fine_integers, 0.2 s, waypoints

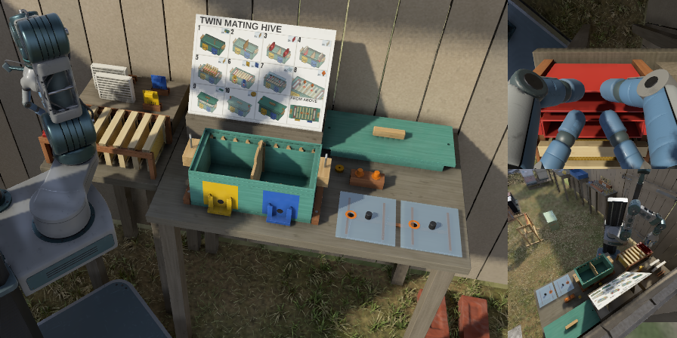R 207 385 148, 0 -1 -100, 100 -8 0, 29, tips 0 -24 157, 24 0 157, 0 24 158, -24 0 157. Base. Camera -160 -1023 1223, 45 54 -70, 78 -62 2
20737,38550,14815,23008,21264,-41,2897,0,-2397,15692,2411,0,15710,0,2401,15751,-2379,0,15732,0,0,0

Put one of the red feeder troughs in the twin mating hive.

20756,38824,14823,23067,21318,52,2930,0,-2423,15690,2465,0,15668,0,2392,15755,-2371,0,15737,-1,0,1
